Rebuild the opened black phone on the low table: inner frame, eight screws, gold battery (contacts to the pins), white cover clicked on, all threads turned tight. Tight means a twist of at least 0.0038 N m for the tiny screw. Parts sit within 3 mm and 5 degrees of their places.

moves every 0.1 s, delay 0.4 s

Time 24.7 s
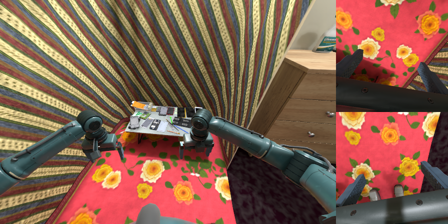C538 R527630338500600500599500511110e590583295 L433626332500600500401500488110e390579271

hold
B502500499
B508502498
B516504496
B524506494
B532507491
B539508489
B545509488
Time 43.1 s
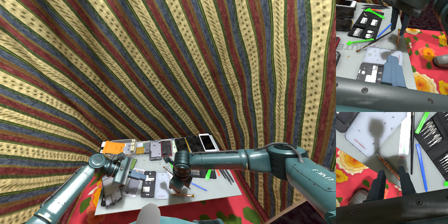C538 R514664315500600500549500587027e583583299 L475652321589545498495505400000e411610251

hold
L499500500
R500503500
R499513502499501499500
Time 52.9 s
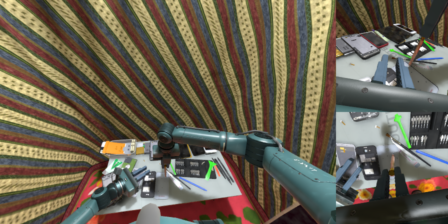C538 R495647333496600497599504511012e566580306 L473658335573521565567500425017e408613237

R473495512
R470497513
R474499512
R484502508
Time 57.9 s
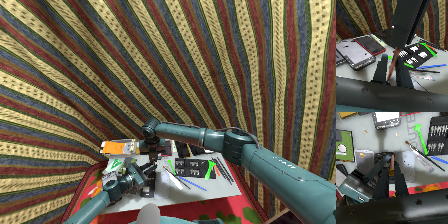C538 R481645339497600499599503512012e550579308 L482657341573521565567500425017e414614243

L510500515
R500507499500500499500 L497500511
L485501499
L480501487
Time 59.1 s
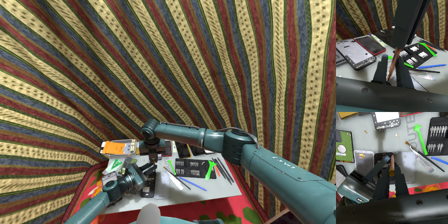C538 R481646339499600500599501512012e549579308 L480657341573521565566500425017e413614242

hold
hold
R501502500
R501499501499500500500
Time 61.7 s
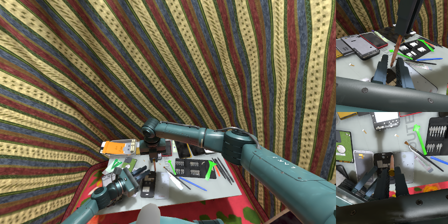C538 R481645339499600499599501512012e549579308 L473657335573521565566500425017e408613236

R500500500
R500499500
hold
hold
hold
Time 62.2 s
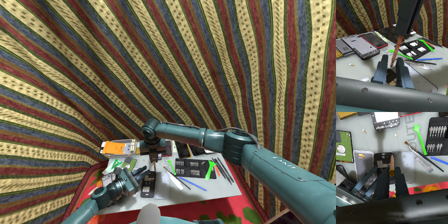C538 R481645339499600499599501512012e550579308 L473657335573521565566500425017e408613236

R500501500
R500502500
R500502499
R501502499
hold
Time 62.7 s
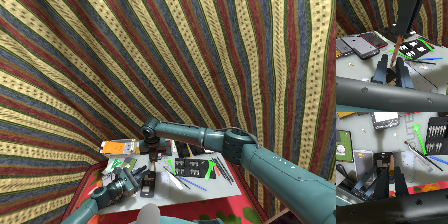C538 R481645339499600499599501512012e550579308 L473657335573521565566500425017e409613236

hold
R500502500
hold
L501500501
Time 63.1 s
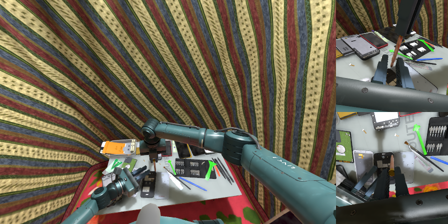C538 R481645339499600499599501512012e550579308 L473657335573521565566500425017e408613236

R501503499 L508501504e503500506
R501504499 L515502506e508502510
L517502507e510503510
L515501507
L514500506
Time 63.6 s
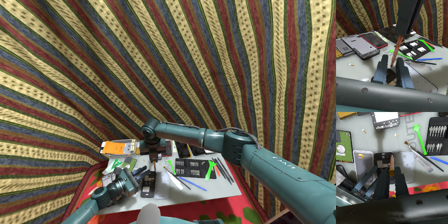C538 R481645339499600499599501512012e550579308 L473657335573521565566500425017e409613237

L514500505
L516500509
L520500515
L523500518
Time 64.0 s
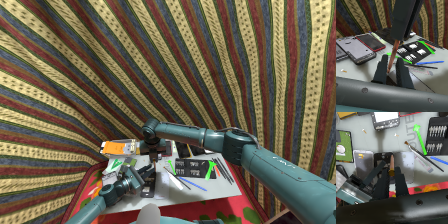C538 R481646339499600499599501512012e550579308 L480657338573521565566500425017e412614241

L521500518
L509500515
L496500510
L485500499
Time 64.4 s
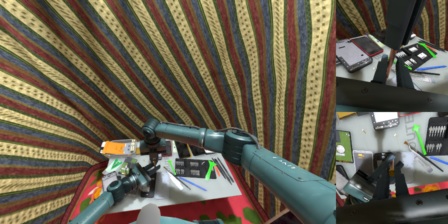C538 R482646339499600499599501512012e550579308 L487658343573521565567500425018e418615245

L480501487
L476501482
L476501481
L478501481
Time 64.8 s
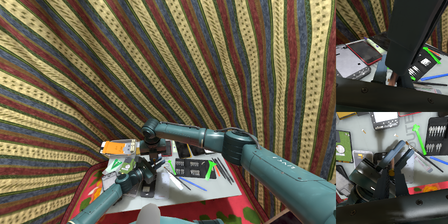C538 R481646339499600499599501512012e550579308 L491657349573521565566500425017e423614251

L480501482
L480501484
L482500488
L489500494
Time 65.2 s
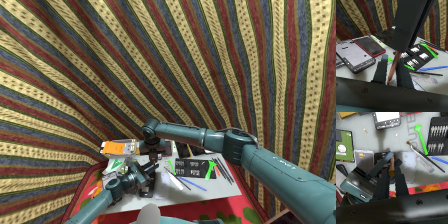C538 R481646339498600499599502512012e550579308 L482657342573521565566500425017e415614244

hold
L500500500
hold
hold
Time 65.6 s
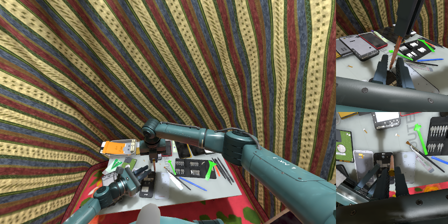C538 R481646339498600499599502512012e550579308 L474657336573521565566500425017e409613237

R501501499
R500498499e499495502
R500495500 Le497498502
R499492501
R500493500
R501494499
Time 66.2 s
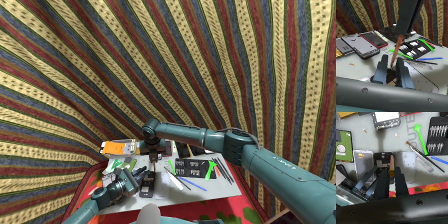C538 R481646339498600499599502512012e550579308 L473658335573521565566500425017e409613236

R503497495
R506500489
R511504483
R513506479500500499500
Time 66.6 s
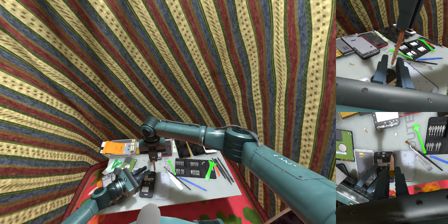C538 R481643339499600499599501512012e550577308 L473657335573521565566500425017e408613237

R509508484
R505508492
hold
hold
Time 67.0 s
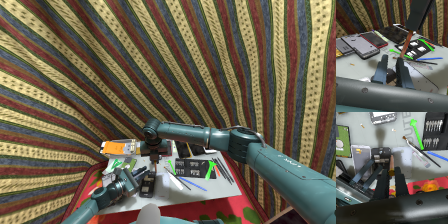C538 R484643334499600499599501512012e555578308 L473657335573521565566500425017e408613237

hold
R498501498 L492500500
R498503497 L485500501
R499504497 L482500501
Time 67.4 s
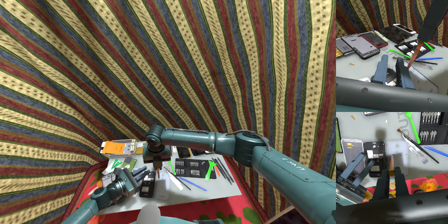C538 R487646330500600499599500512012e558580307 L473658335573521565566500425017e408613237

R500503499 L483500501
L482501501
R501500501 L483501501
R502499501 L484500501
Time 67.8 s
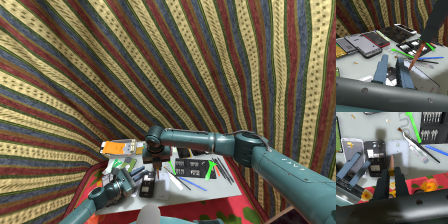C538 R486646329500600499599500512012e558581307 L470658335573521565566500425017e407612237

R502499501 L484499501
R501499500 L490499501
R501497500
R500493501
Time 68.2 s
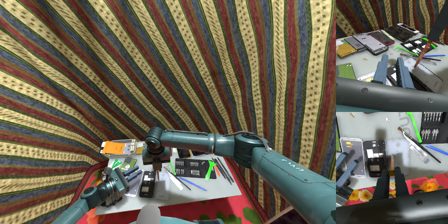C538 R486647329500600499599500512012e558581306 L462658336573521565566500425017e404611236

R496491503
R485492507
R474495513
R467498516
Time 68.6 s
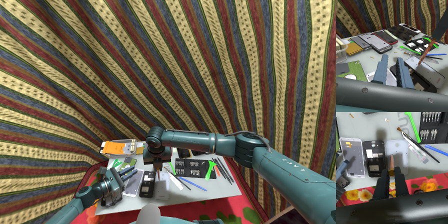C538 R487646329500600499599500512012e559581307 L458657336573521565566500425017e403610236

R466499518
R468499517
R474500514
R485502508
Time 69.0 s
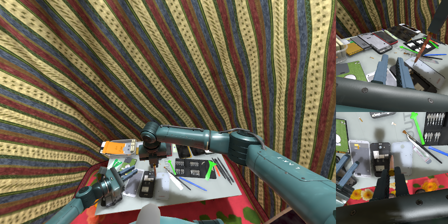C538 R481643332500600499599500512012e552579308 L458657336573521565566500425017e403610236

R495504503
hold
hold
R500500500
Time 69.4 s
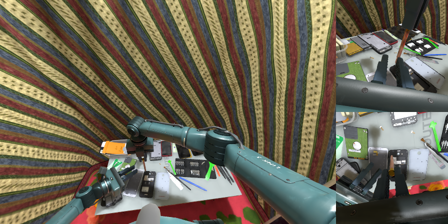C538 R467643339500600499599500512012e534576306 L458657336573521565566500425017e403610236

hold
hold
R501501499
R502503499
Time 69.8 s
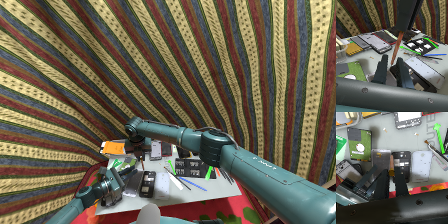C538 R466644340500600499599500512012e532576305 L458657336573521565566500425017e403610236

R502503499
R501502500
R500502500
hold
hold
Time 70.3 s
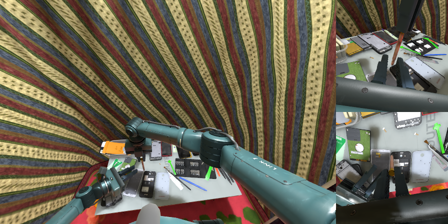C538 R466645340500600499599500512012e532577305 L458657336573521565566500425017e403610236

hold
R500500500
R500499499
hold
R499500500
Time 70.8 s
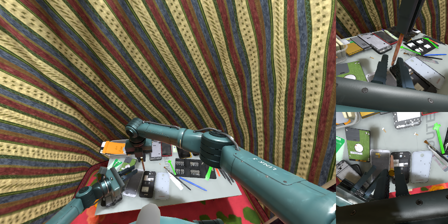C538 R466645340500600500599500512012e532577305 L458657336573521565566500425017e403610236

R499502500
Re500497501
hold
hold
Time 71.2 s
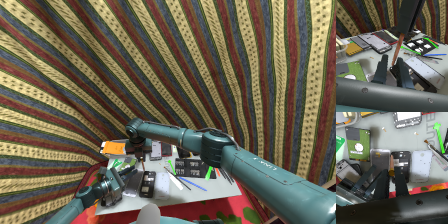C538 R466645339500600499599500512012e533577305 L458657336573521565566500425017e403610236

R501503500 L508500502
R501505499 L516499505
R501506499 L518498508
R502507499 L515499509
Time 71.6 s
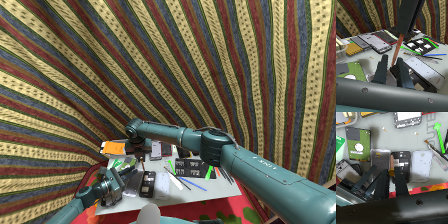C538 R466645339500600499599500512012e532576305 L458657336573521565566500425017e403610236

R502507499 L513500507
L513501506
L517501510
L520501515
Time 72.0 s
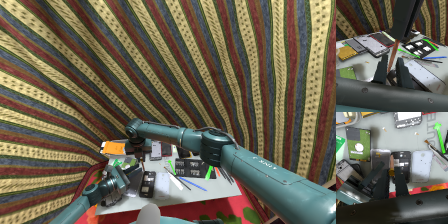C538 R466645340500600500599500512012e532576305 L464657339573521565566500425017e405611238

L523500517
L521500517
L510500514
L497500510
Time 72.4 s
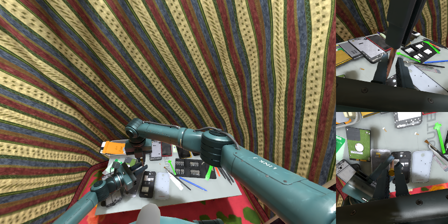C538 R466645340500600500599500512012e532576306 L471657343573521565566500425017e409612242

L485501499
L480501487
R502507499 L476501482
L478501482
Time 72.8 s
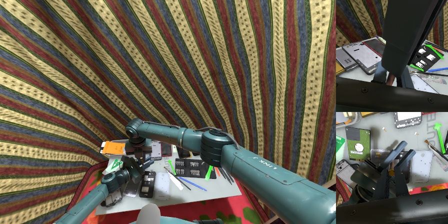C538 R466645339500600500599500512012e533576306 L477657349573521565566500425017e415613249

L489500485
L502500489
L515501500
L520500512
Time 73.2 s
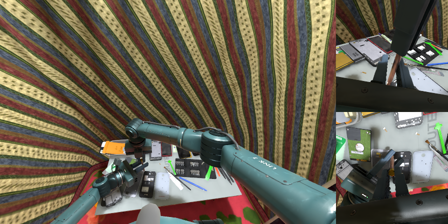C538 R466645340499600500599501512012e532576305 L469657344573521565566500425018e411612245

R502507499 L524500517
L522500518
L511500515
L497501510
